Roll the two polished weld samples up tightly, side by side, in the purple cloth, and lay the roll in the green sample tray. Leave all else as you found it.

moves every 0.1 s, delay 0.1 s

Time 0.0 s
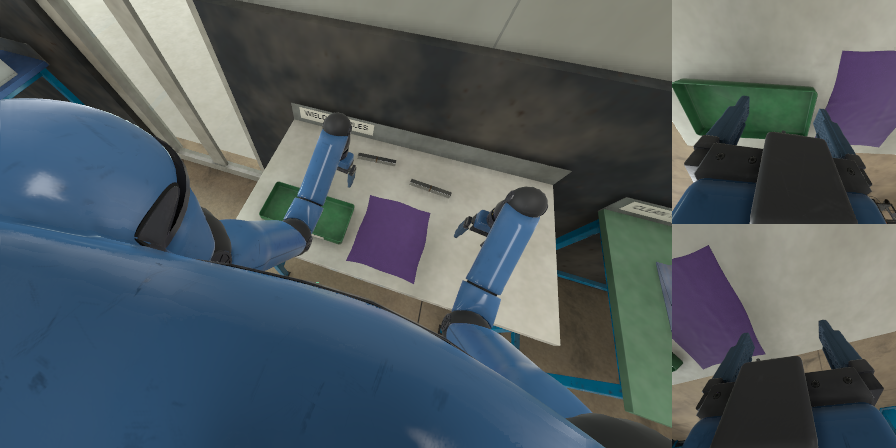C565 R607675322500600500590500456094e570641255 L500676381500600500590500456094e472639310

hold
B502501496
B507503487
B513505476
R501501502 L501501502 B519507465
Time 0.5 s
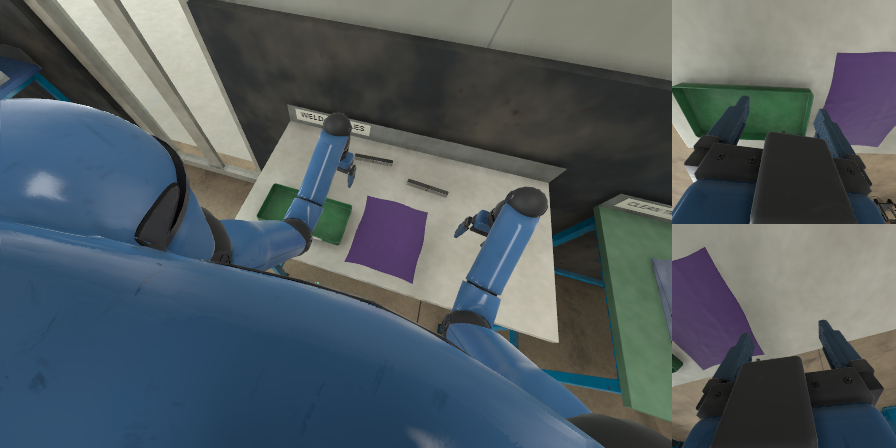C564 R607674322500600500590500456094e570641256 L500676382500600500590500456094e472639310

B525509455
B529510448
B530511444
B530511443
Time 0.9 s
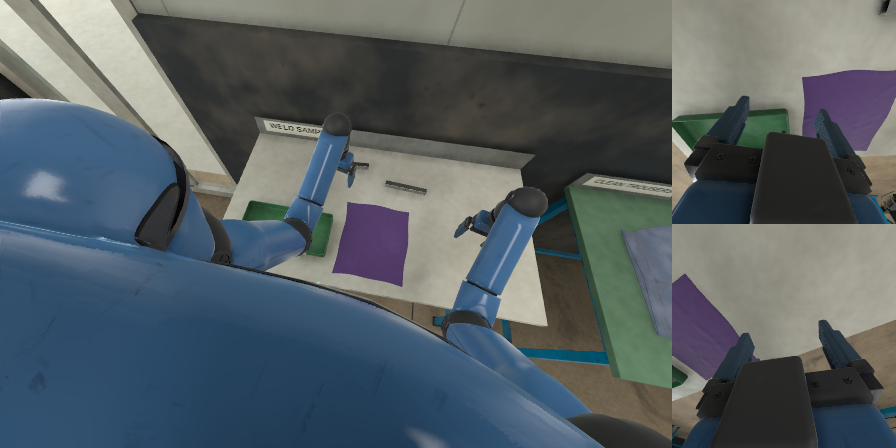C565 R607675322500600500590500456094e570641255 L500676381500600500590500456094e470639307

B530510445
B528509449
B523509457
B518507466
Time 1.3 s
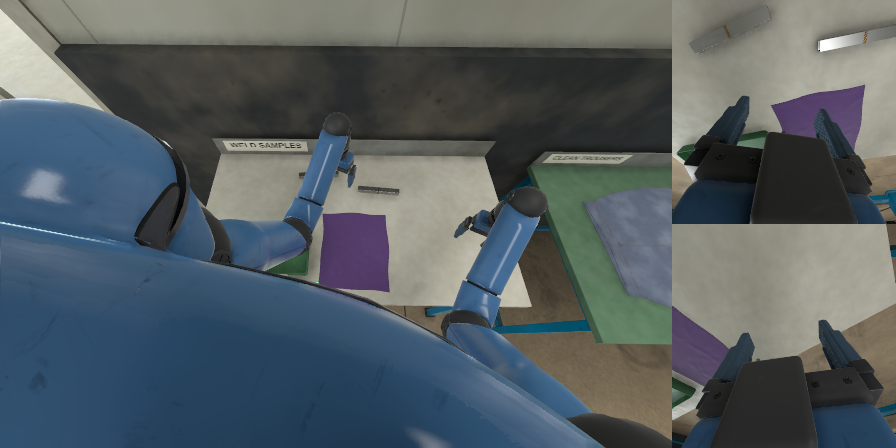C565 R607675322500600500590500456094e570641255 L500676381500600500590500456094e470639308

B512504477
B505502489
hold
hold
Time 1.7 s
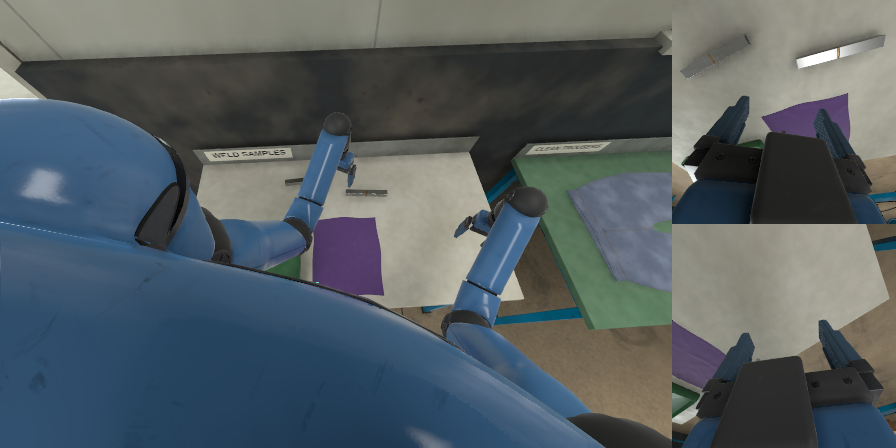C565 R606675321500600500590500456094e570641254 L500676381500600500590500456094e471639309

hold
hold
hold
hold
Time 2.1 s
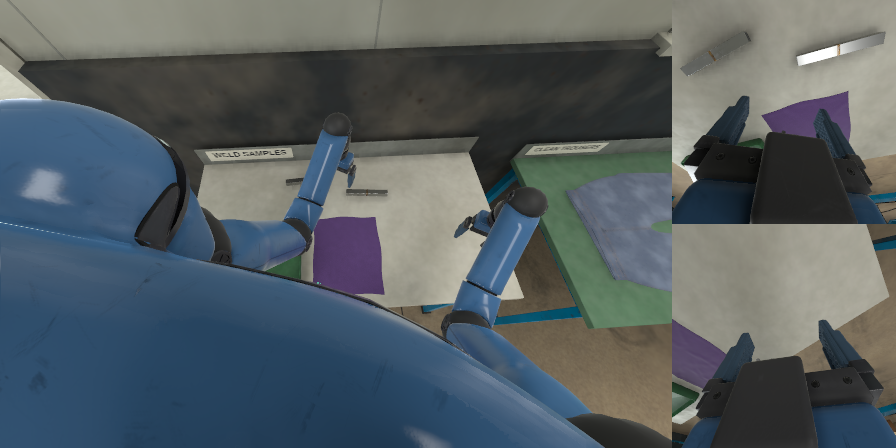C565 R607674322500600500590500456094e571641255 L500676382500600500590500456094e472639310

hold
hold
L493503503500505500496
L487508508500511500487
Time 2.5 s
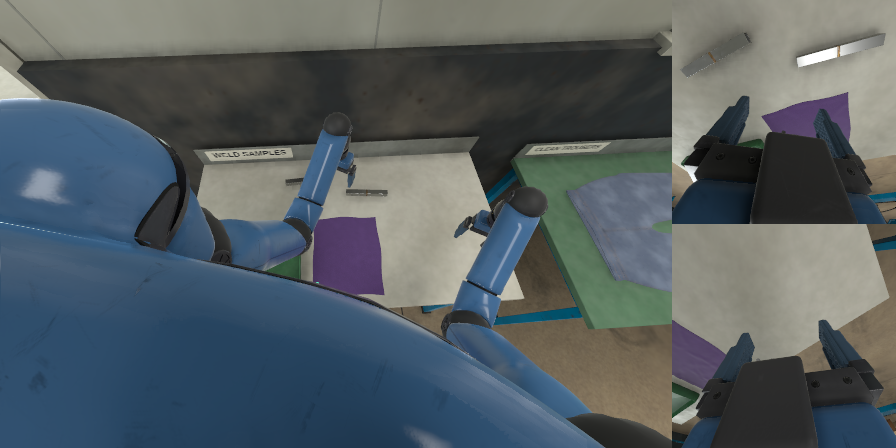C565 R607675322500600500590500456094e570641255 L500676382500600500589500455094e472639310

L479514514500517500500
L472518519500523500484
L468521522500526500500
L466521522501527500490
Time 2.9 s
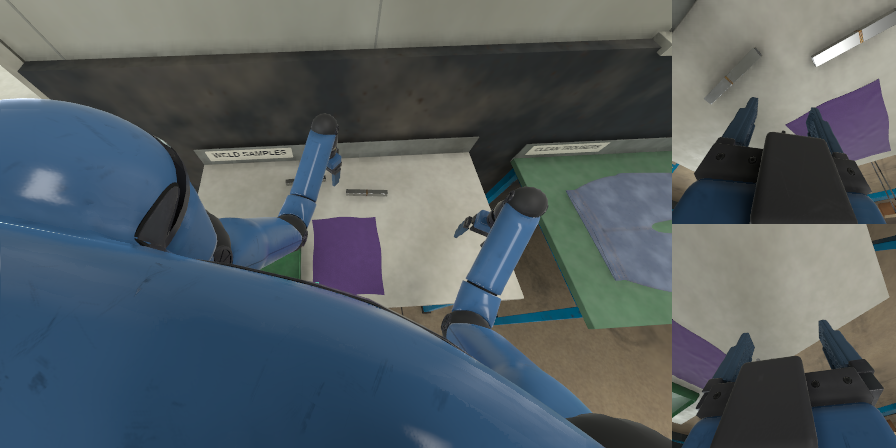C565 R607675322500600500590500456094e570641255 L490683388500600500572500431071e469638312

L466521521501527500500
L467521521501527500491
L468520520501527500500
L471518520501525501496
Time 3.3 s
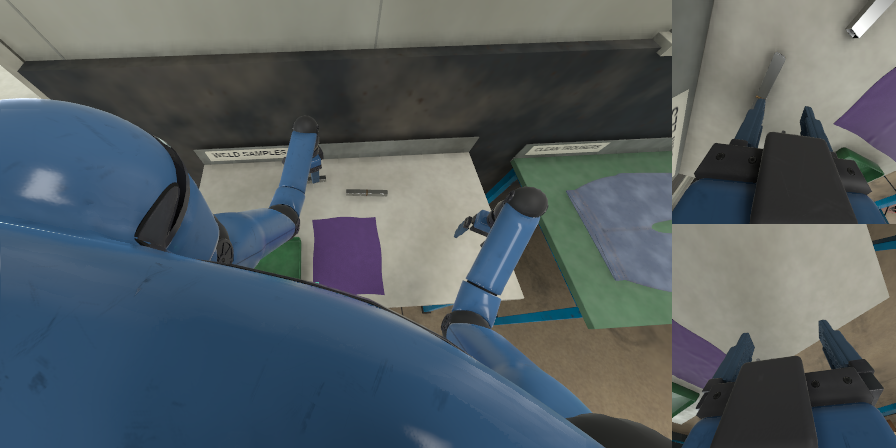C565 R607674322500600500590500456094e570641255 L475693398501600500538500407052e464635318

L478514515500518501500
L485509510500512500500
L493504505501506500500
hold
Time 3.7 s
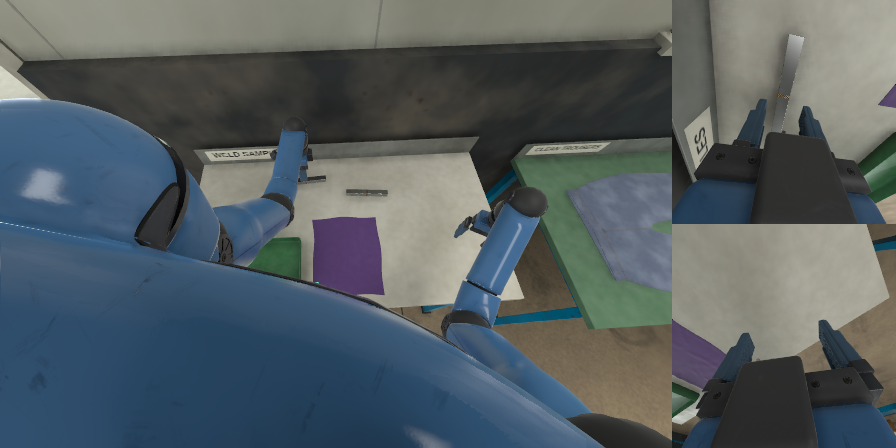C565 R607675322500600500590500456094e570641255 L466698404500600500513500401048e461632324

L500499499
hold
L500501500
L502507500
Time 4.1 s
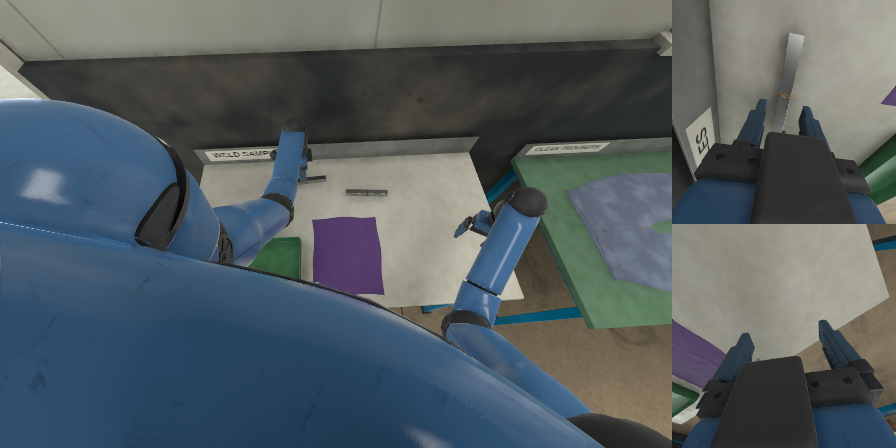C565 R607675322500600500590500456094e570641255 L466698404500600500513500401048e460632325

L503513501
L503519501
L502522500
L501519499
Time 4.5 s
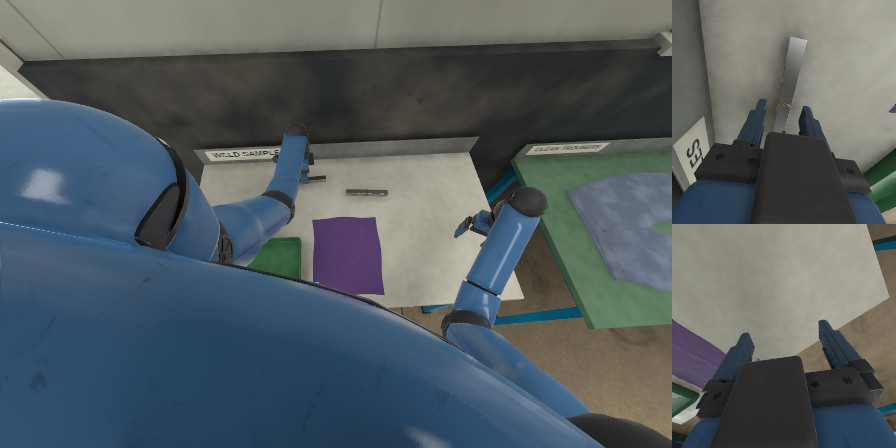C565 R607675322500600500590500456094e570641255 L467705404500600500513500401048e461631326

L501514499
L500507500
hold
hold
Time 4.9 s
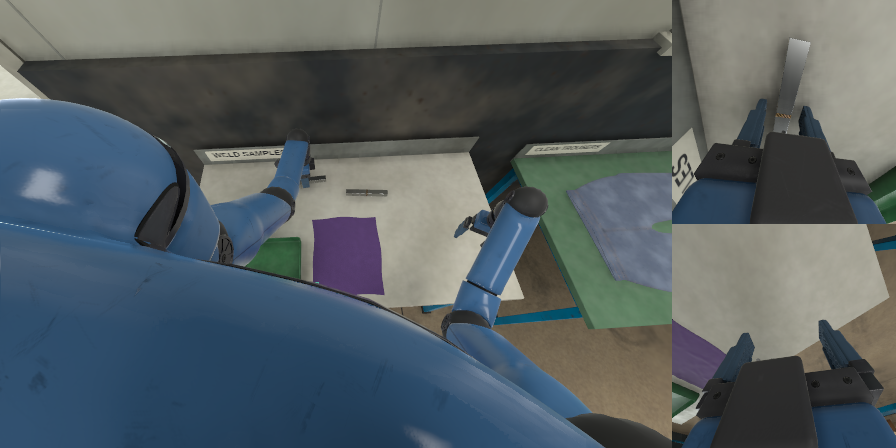C565 R607675322500600500590500456094e570641255 L467711404500600500513500401048e461629327

L500500500500499500460
L500500500500499500460
L500499500500500500460
L500500499500501500460
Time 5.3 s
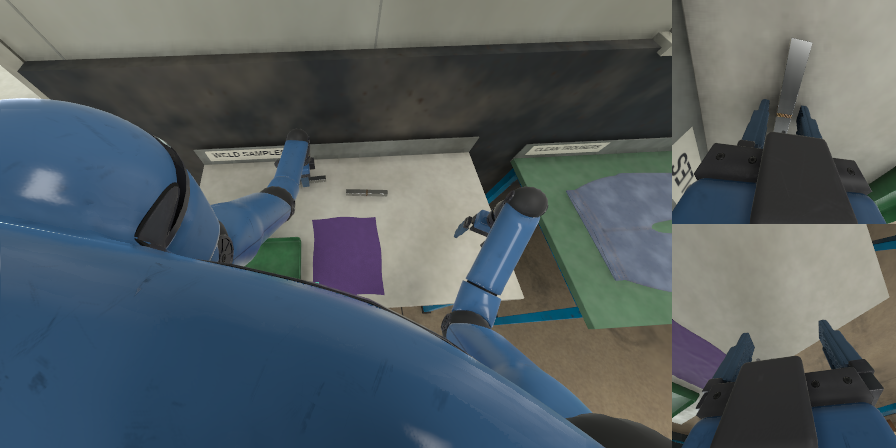C565 R607675322500600500590500456094e570641255 L467711404500600500514500401034e461629328

hold
hold
L500499500
L500493500
L500485500
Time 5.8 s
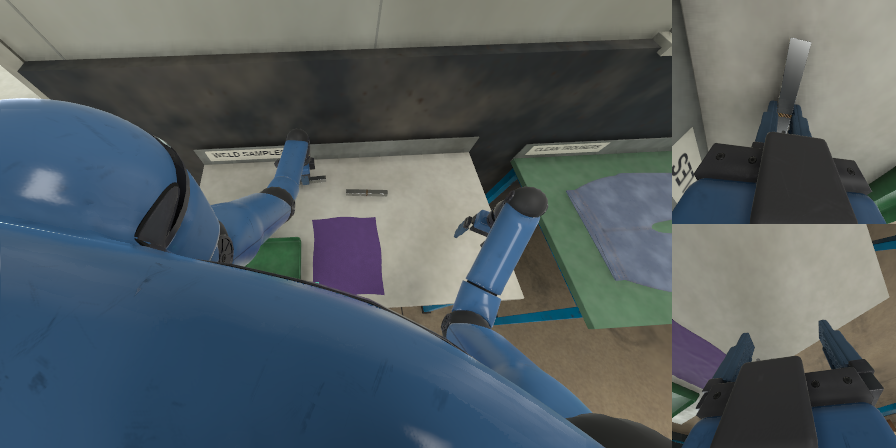C565 R607675322500600500590500456094e570641255 L467711404500600500513500401020e461629327

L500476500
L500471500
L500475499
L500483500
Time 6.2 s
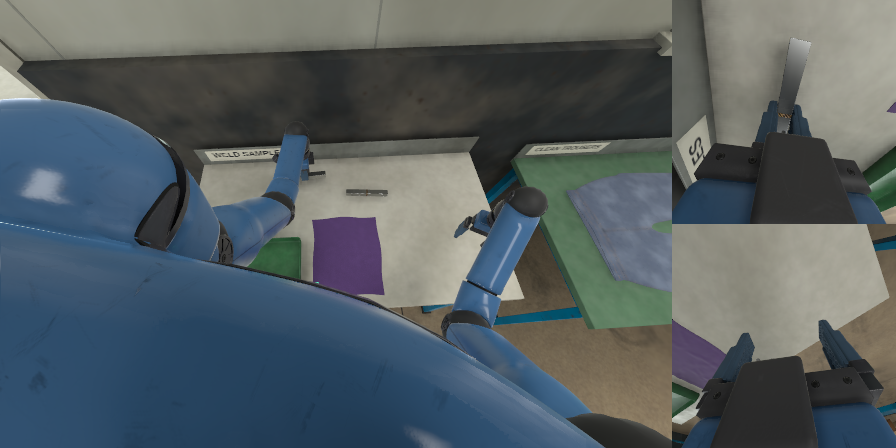C565 R607675322500600500590500456094e570641255 L467701404500600501513501401020e461631325

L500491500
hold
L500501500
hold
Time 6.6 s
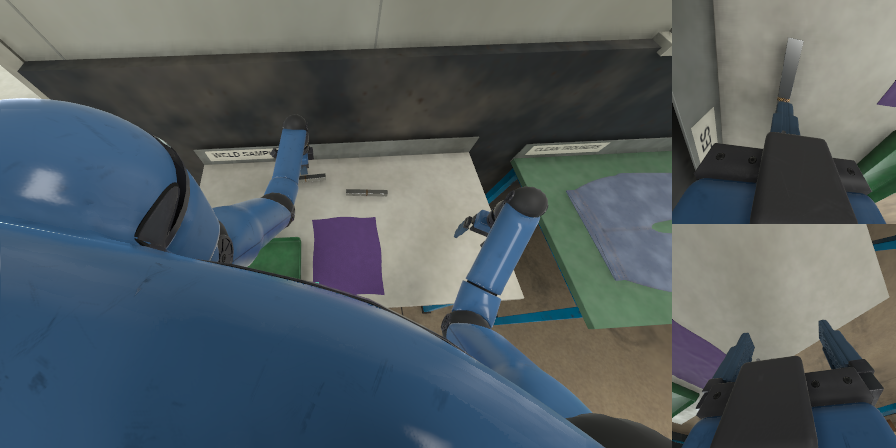C565 R607675322500600500590500456094e570641255 L467696404500600500513500401000e461632324

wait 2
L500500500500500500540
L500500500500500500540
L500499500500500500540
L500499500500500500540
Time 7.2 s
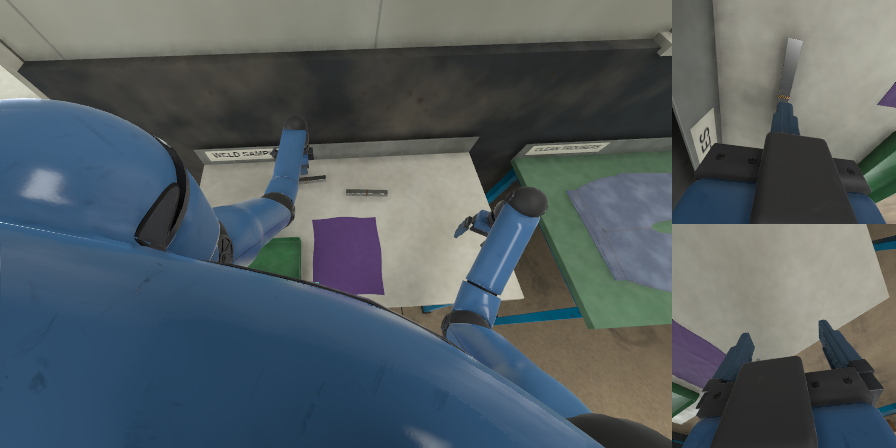C565 R607675322500600500590500456094e570641255 L467697404500600500513500401000e461631325

L500500499500500500540
L500500499500500500533
hold
hold
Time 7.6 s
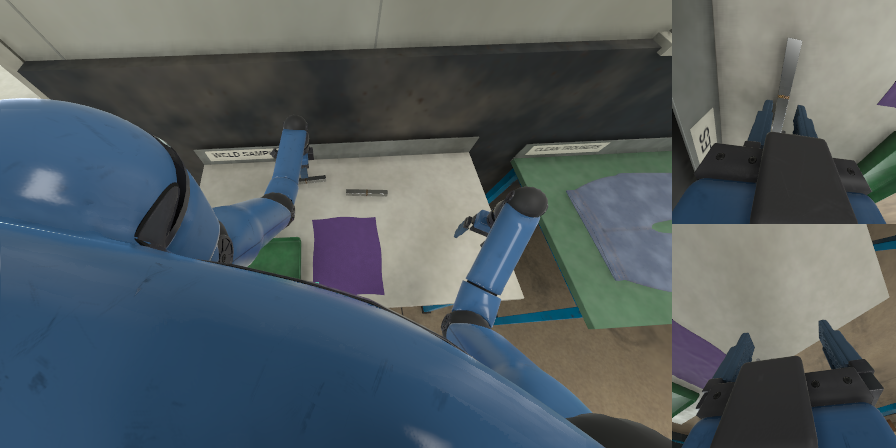C565 R607675322500600500590500456094e570641255 L467697404500600500513500401039e461632324

L500502500
L500510501
L500518501
L500524501
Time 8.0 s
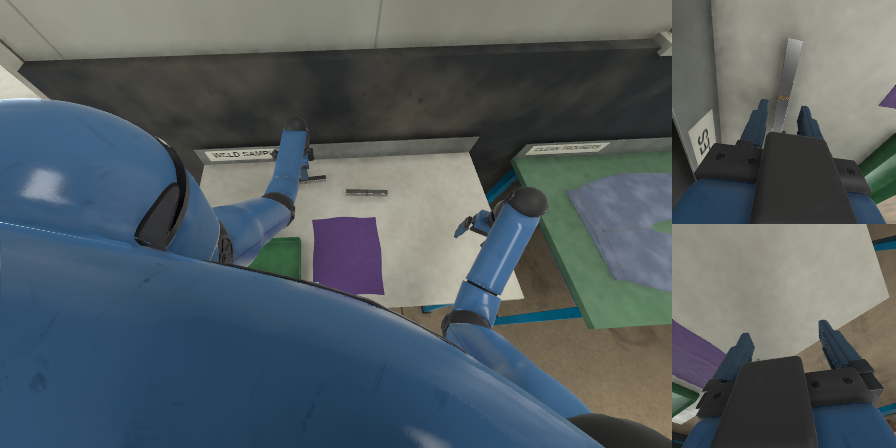C565 R607675322500600500590500456094e570641255 L467699404500600500513500401044e461631325

L500526501
L500522500
L500514500
hold
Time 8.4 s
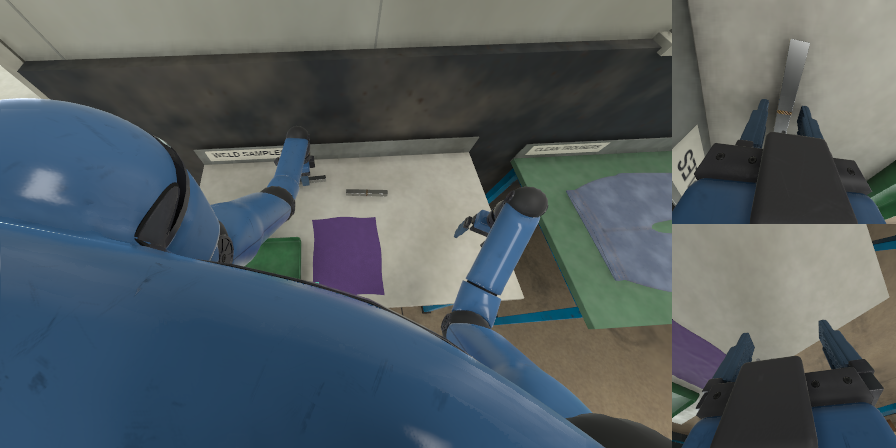C565 R607675322500600500590500456094e570641255 L467709405500600500513500401044e461629328

L500501499
hold
L500500500500499500460
L500499500500499500460
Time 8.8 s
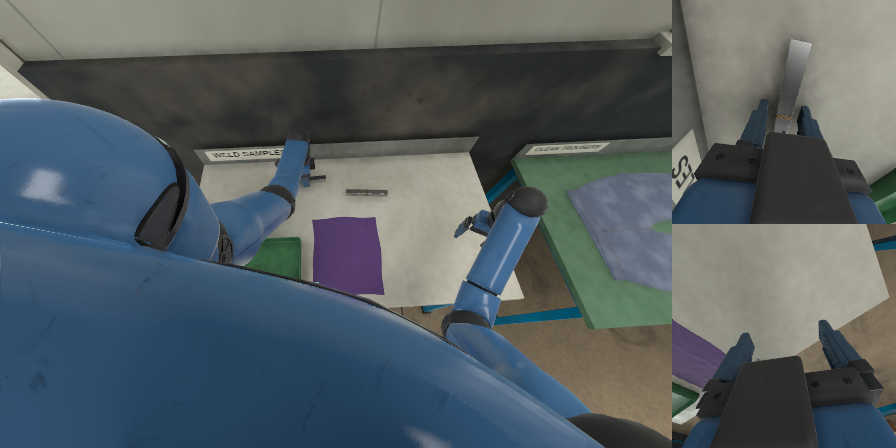C565 R607675322500600500590500456094e570641255 L467711405500600500513500401044e461629328

L500499500500500500460
hold
hold
L500500500500500500471
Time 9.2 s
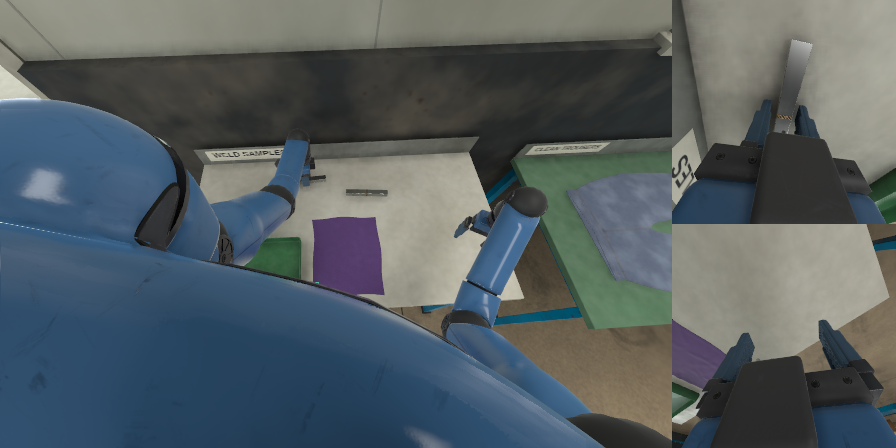C565 R607675322500600500590500456094e570641255 L467711405500600500514500401037e461629328

hold
hold
L500497500
L500491500
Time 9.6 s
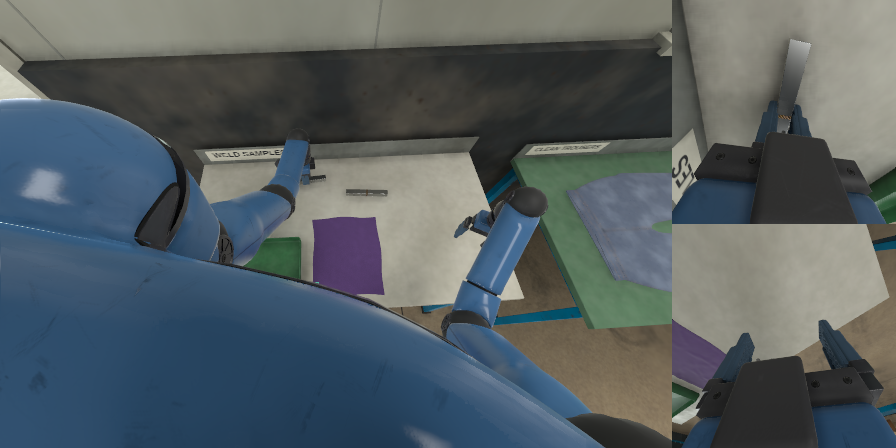C565 R607675322500600500590500456094e570641255 L467711405500600500514500401020e461628329

L500482500
L500473499
L500470499
L500476499
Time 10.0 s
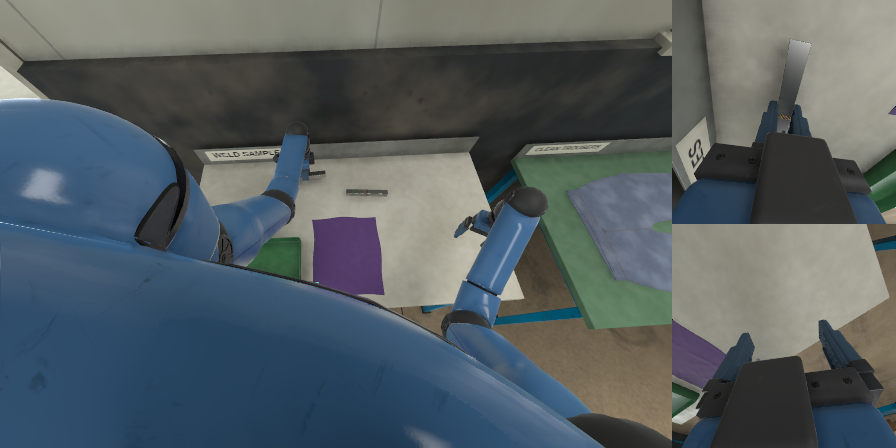C565 R607675322500600500590500456094e570641255 L467702405500600500514500401020e461630326

L500485500
hold
hold
L500499500
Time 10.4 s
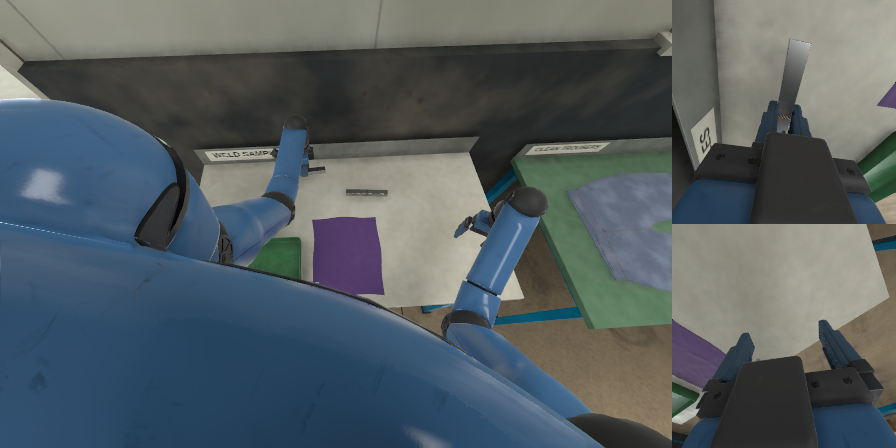C565 R607675322500600500590500456094e570641255 L467697404500600500514500401020e461631325

hold
B500499502
B500497509
L500499500 B500494521
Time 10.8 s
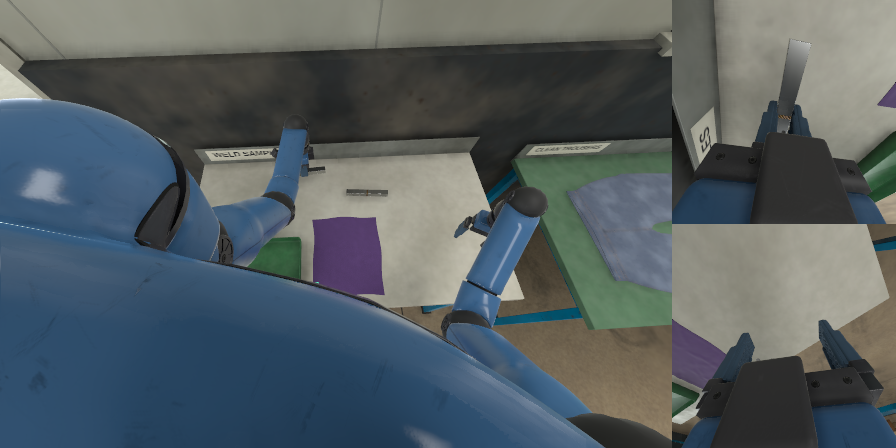C565 R607675322500600500590500456094e570641255 L467697404500600500514500401020e461631325

B500490533
B499486544
B499483553
B500481561
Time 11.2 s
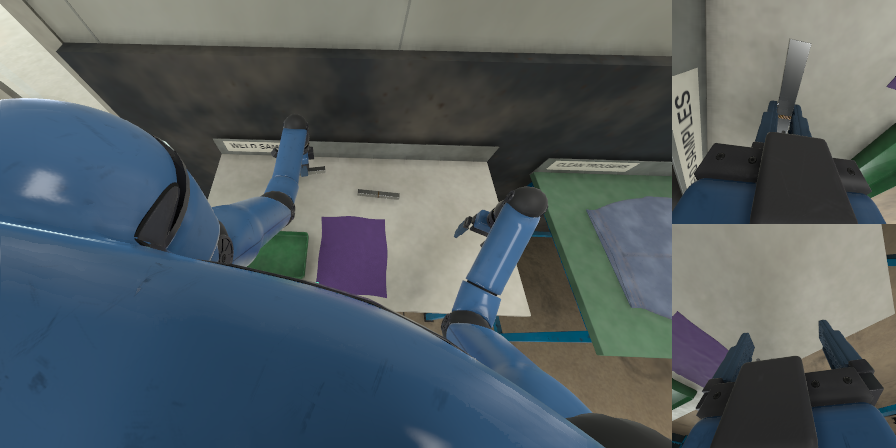C565 R607675322500600500590500456094e570641254 L467697404500600500514500401020e462631326

B500479568
B500477573
B500477575
B500477575
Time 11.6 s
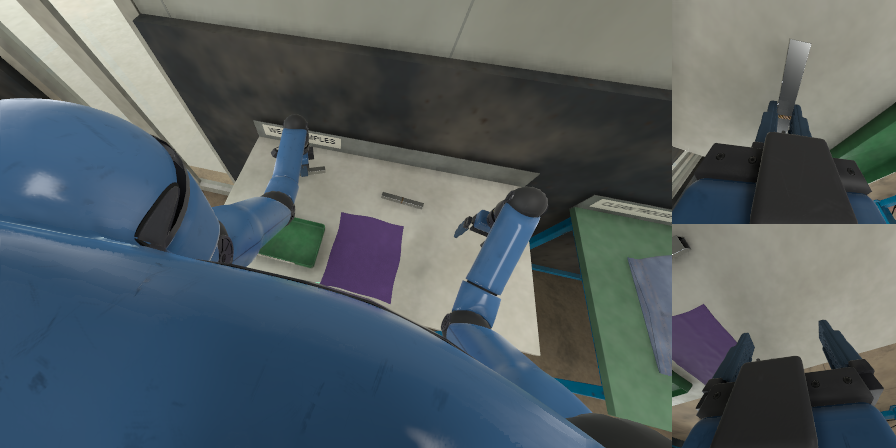C565 R607675322500600500590500456094e570641255 L467697405500600500514500401020e461631325

B500478573
B500479569
B500480563
B500482555
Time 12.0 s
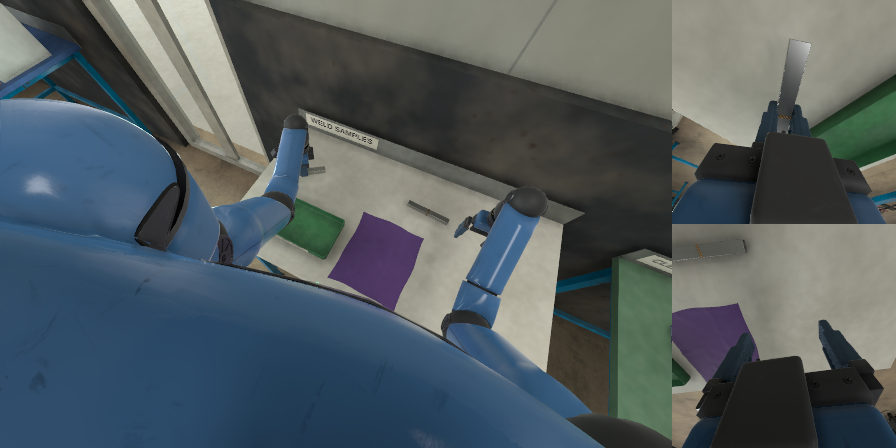C565 R607675322500600500590500456094e570641254 L467697405500600500514500401020e462631327

B500486546
B500490535
B500493523
B500496512
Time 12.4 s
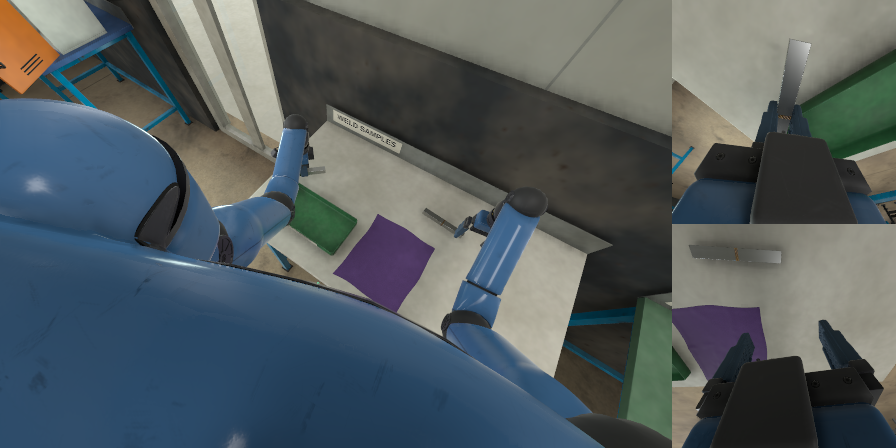C565 R607675322500600500590500456094e570641255 L467697405500600500514500401020e461631326

hold
hold
R500504505501494500496 L506499493500502500500
R499508511502486500488 L513499486500504500500
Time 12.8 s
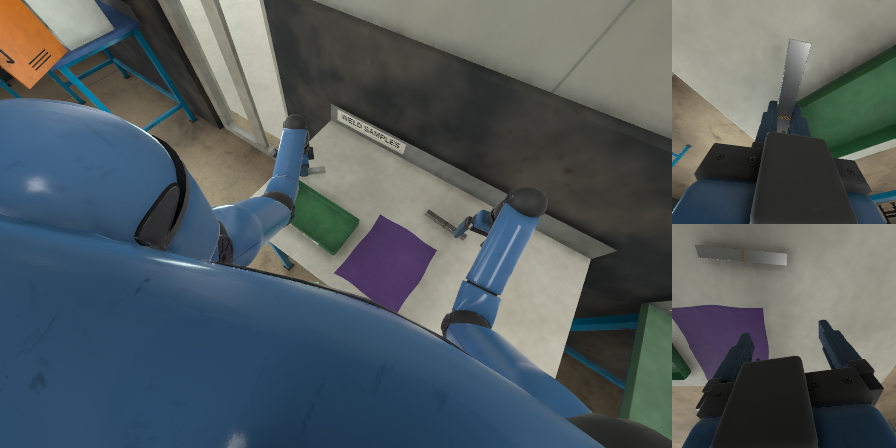C565 R607675322500600500590500457094e570641255 L468697404500600500513500401020e461631325

R499512516503479501500 L521500477500506500500
R499516520504475501481 L529501468500508500500
R499517522505473501500 L535501462500510500500
R499516523505472501492 L539501458500511500500
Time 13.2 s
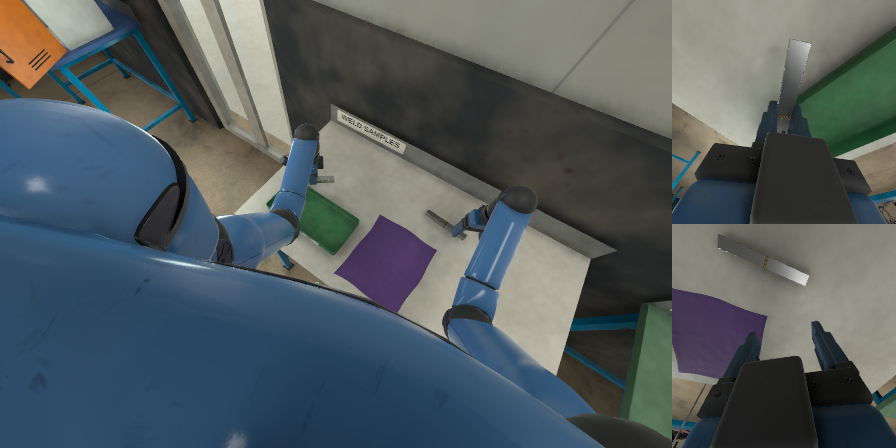C565 R606680329498600504599502484075e571640257 L476697395500600501505501400020e464637316

R499516523505472500500 L540501456499512500500
R498517522505472500492 L540501457499512500500
R498517522505472501500 L540501457499512500500
R498517523505472501493 L540502457499512499500
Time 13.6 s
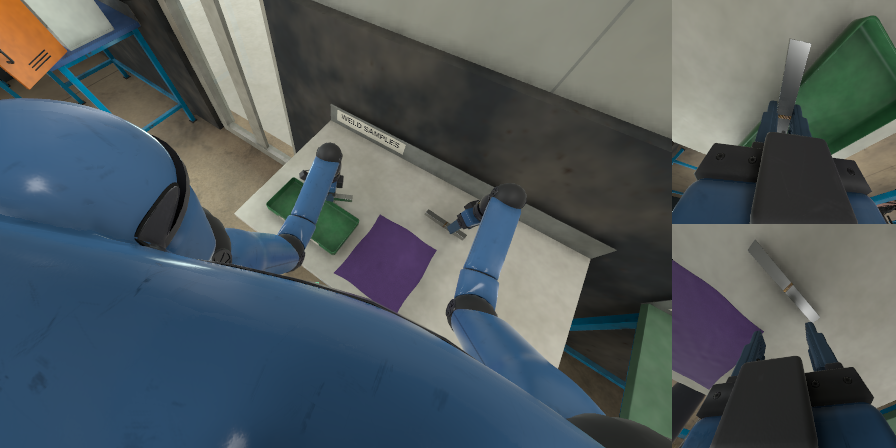C565 R605688339494599509596503527059e573637263 L494697376499600501487500401020e467643301

R498516522505473501500 L540502457500512499500
R498515521505474501496 L540501457500511500500
R498512517504479500500 L541501457499511500500
R499508512503485500500 L541501457499512499500
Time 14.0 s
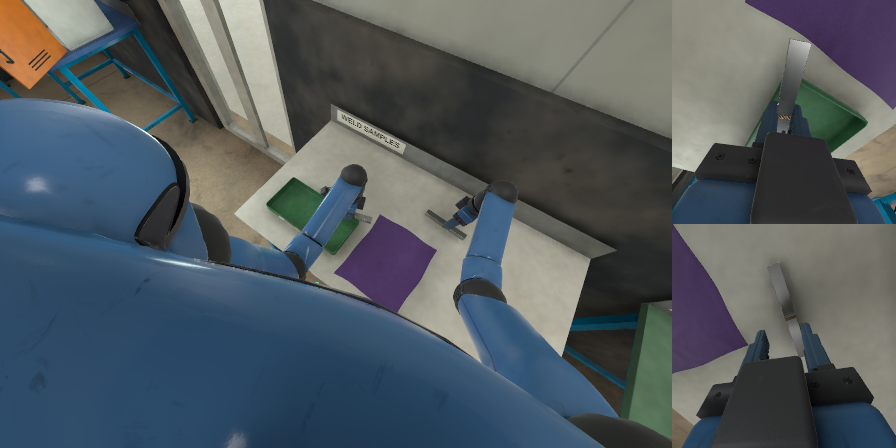C565 R605696350487598513574501567048e576632270 L514698355499600501467500406020e469646290

R500504506502492500500 L540501457500512499500
L540501457500512500500
L541501457499512500500
L541501457499511499500
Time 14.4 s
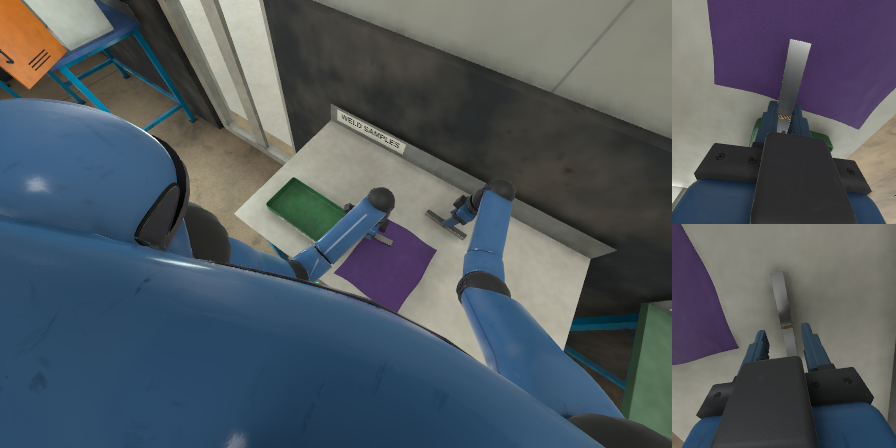C565 R604698352486598513567500575048e578630273 L532699336499600501450500413020e471646284

L537506461499510499500
L532512468500509500500
L519519481500506500500
R499500500 L507523493
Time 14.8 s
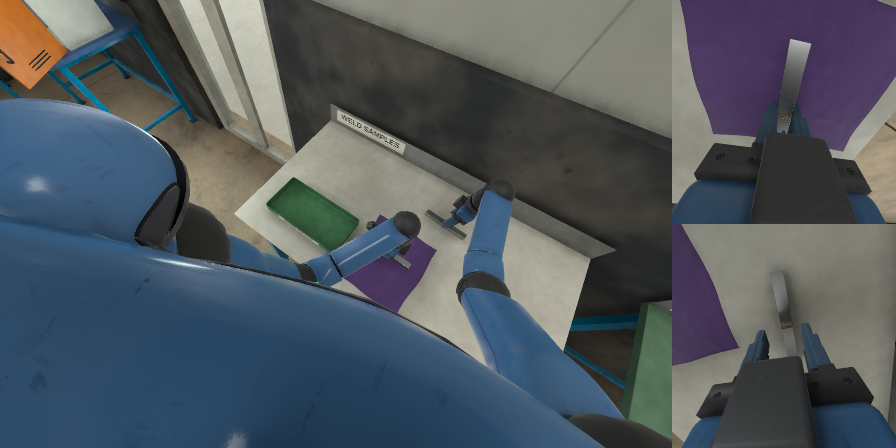C565 R604698352486598513567500574048e578630273 L547703320499600501438500421020e476646282

L501519500
L500512501500500499510
L500505501500500499507
hold
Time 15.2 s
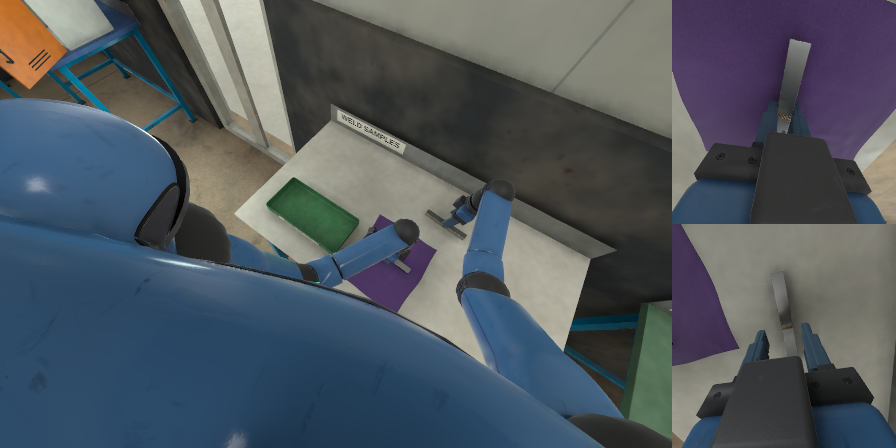C565 R604698352486598513567500574048e578630273 L548710319500600500437500422020e477645282

hold
L500500499
hold
hold
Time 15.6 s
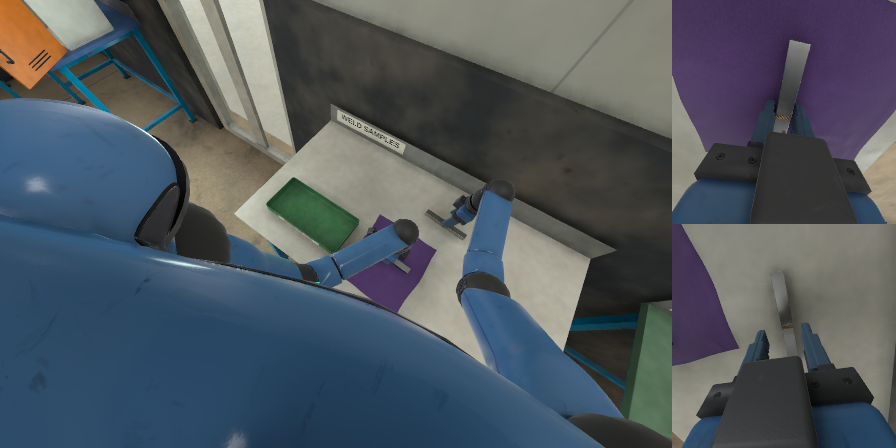C565 R604698352486598513567500574048e577630273 L547711319500600500437500422027e477646282

hold
hold
hold
R500499500
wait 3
R502506501
R504513501500499500500
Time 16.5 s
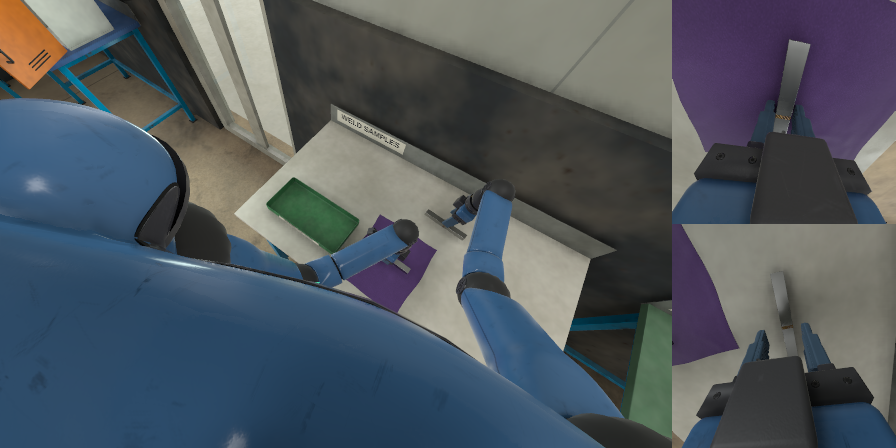C565 R604698352486598513567500574048e578630273 L547711319500600500437500422027e477646282

R504519500
R502523500500499500500
R501520500
R501514500
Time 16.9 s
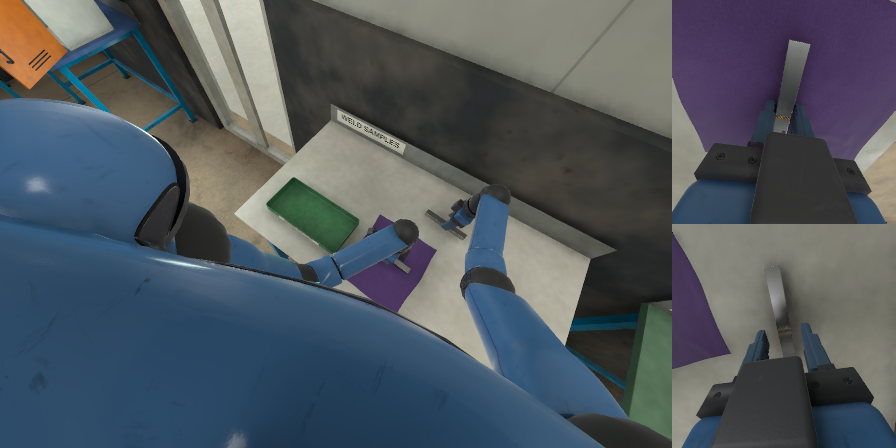C565 R606706353485598513566500575048e579627276 L547711319500600500437500422027e477646282

R500507500
hold
hold
R500500499500500500460
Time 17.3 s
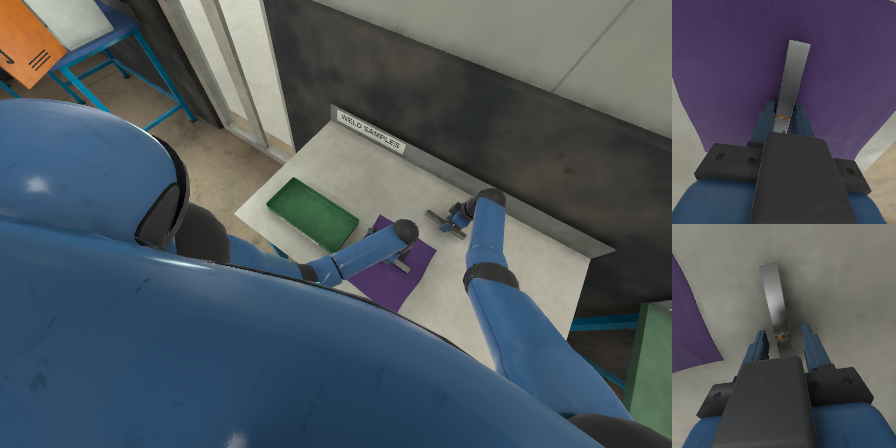C565 R606710353485598513566500575048e580626278 L547711319500600500437500422027e477646282

R500500499500500500460
R500500500500500500460
hold
R500500500500500500460
hold
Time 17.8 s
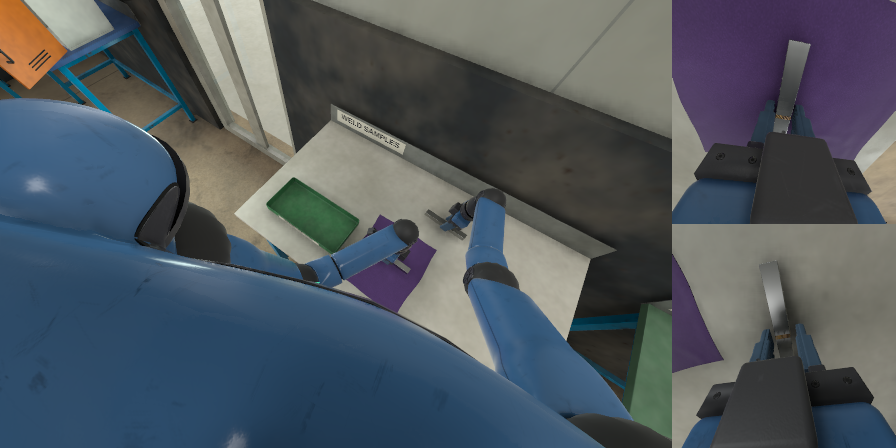C565 R606710353485598513566500575027e580626278 L547711319500600500437500422027e477646282

hold
hold
R500498500
R500492500
R500485500
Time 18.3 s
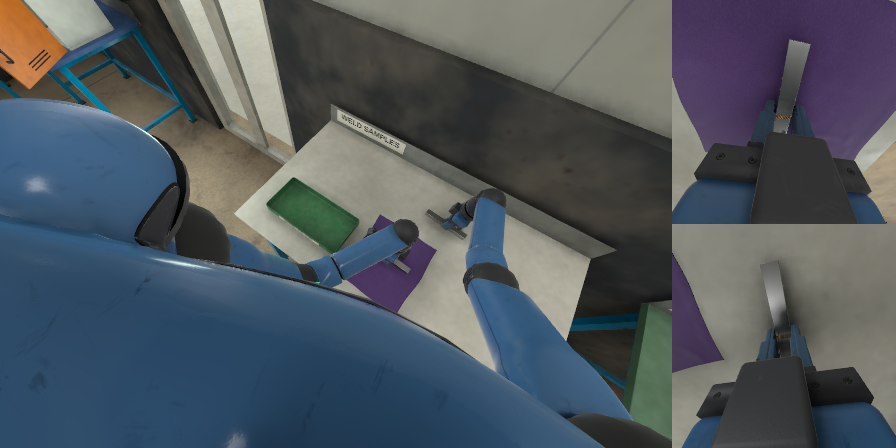C565 R606709353485598513566500575020e580626278 L547711319500600500437500422027e477646282

R499477500
R499471499
R500474499
R500483500
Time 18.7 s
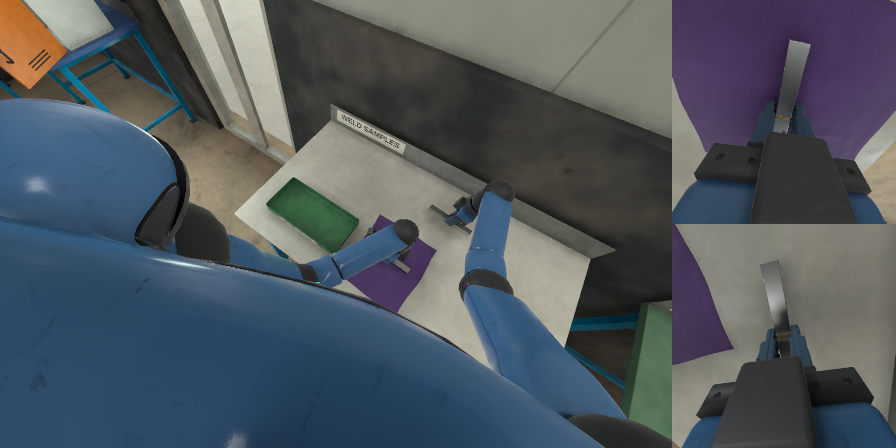C565 R606699353486598513566499575020e579629275 L547711319500600500437500422027e477646282

R500492500
hold
hold
hold
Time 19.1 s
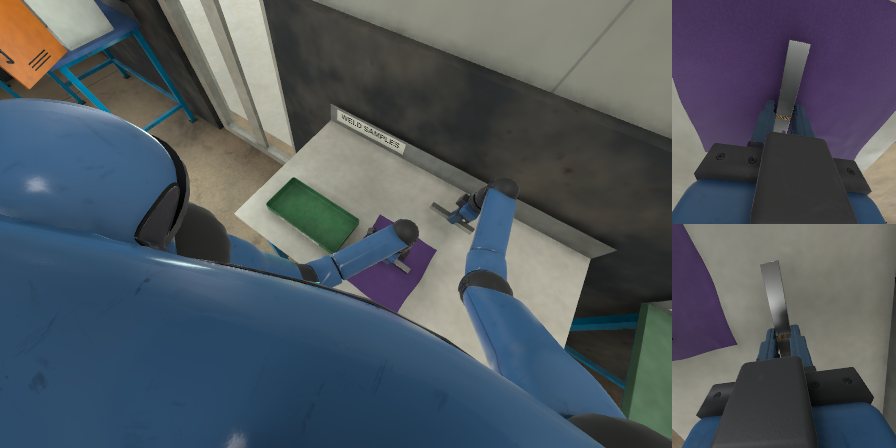C565 R606696352485598513566500575020e579629274 L547711319500600500437500422027e477646282

R493499497 L500490500
R484499493 L499482503
R473500487 L495480515
R465501482500499500500 L491482530
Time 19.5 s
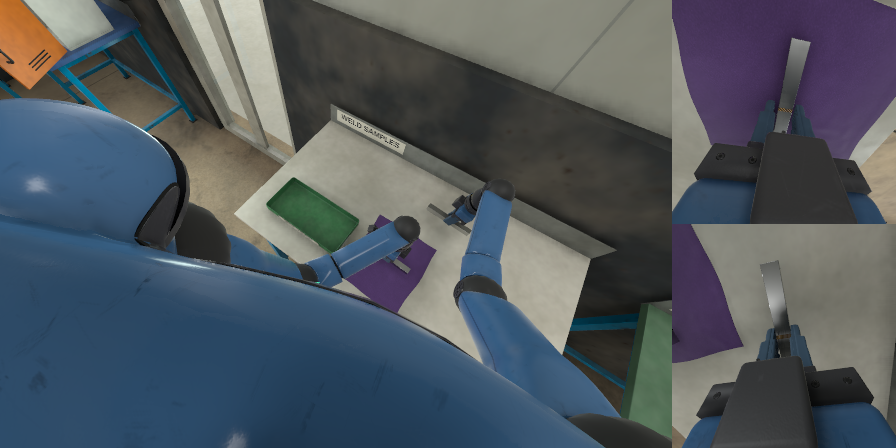C565 R601696350486598513566500575020e576631272 L547706321500600500437500422027e476646282

R457502478 L489487543
R452502476500499500500 L486494552
R450502476500498500500 L485497555
R449502475 L486497555
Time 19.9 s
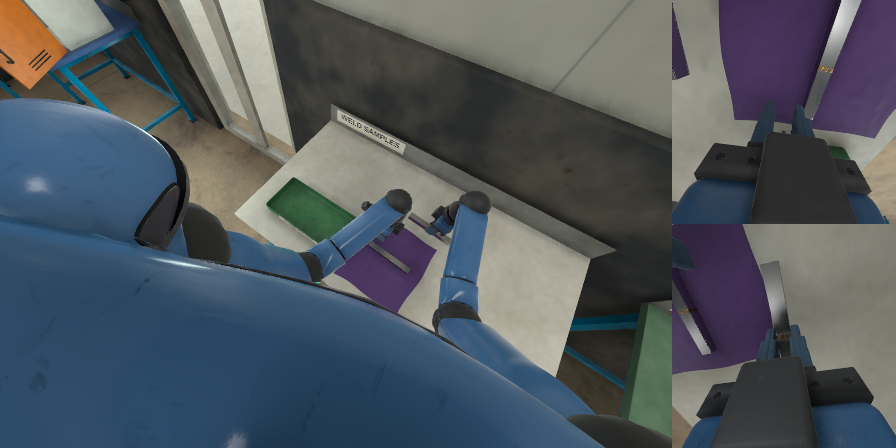C565 R582697341486598513565499576020e566641259 L542701341500600500437500422027e479644289

R449502475499499501500 L487496551
R451503476 L488496545
R457509479500499501500 L491498534
R466516483 L494499522
